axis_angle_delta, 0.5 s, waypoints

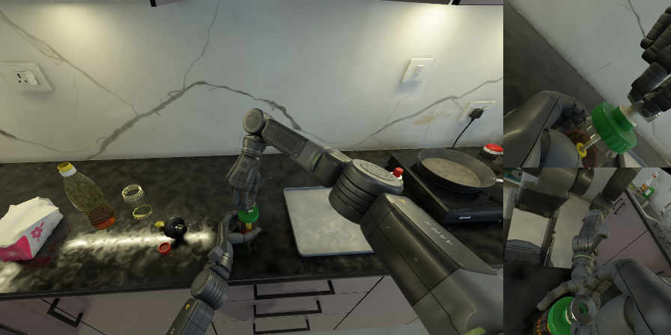R 479 -15 158, -5 -3 -100, -85 53 3, 31, tips 16 24 124, 25 70 125, 6 70 125, -10 43 56, -22 42 51. L 480 -14 63, 57 -81 -12, -82 -57 0, 71, tips 15 -4 124, 21 -90 126, 4 -90 125, -13 -90 122, -27 -90 109. Base. Head -3 40. Camera 77 -4 624, 76 -4 -64, -5 -100 0

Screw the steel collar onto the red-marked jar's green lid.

right position: 0.0 0.0 -2.2; rotation: -0.03 -0.94 0.33 0.1; gripper: 1.6; thumb: 0.2 2.5 -0.8; index: -0.2 -1.3 -0.4; middle: 0.0 -1.2 -0.4; ring: 0.0 0.0 0.1; little: 0.0 0.0 0.0
left position: -0.1 0.0 0.0; gripper: 7.1; thumb: 0.0 0.0 0.0; index: 0.0 -0.1 0.0; middle: 0.0 0.0 0.0; ring: 0.0 0.0 0.0; little: -0.1 -0.1 0.0
head: 0.1 -0.1
